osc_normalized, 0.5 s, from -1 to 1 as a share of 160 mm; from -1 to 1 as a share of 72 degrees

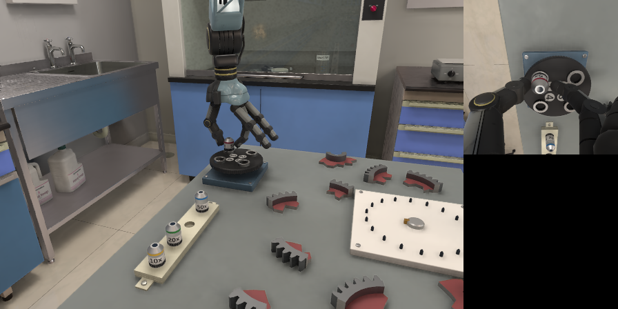R 685 -310 98, -1 -2 -100, -98 21 1, 31, tips 0 -28 177, 30 125 157, 0 26 178, -30 124 157. Camera 463 552 428, 22 -89 -39, -97 -23 -3

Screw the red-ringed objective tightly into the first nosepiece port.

[0.006, 0.003, 0.004, 0.005, 0.009, 0.750, 0.53, 0.000, -0.005, -0.006, 0.000, 0.000, 0.000, 0.000, -0.010, 0.000, 0.000, 0.000, 0.000]
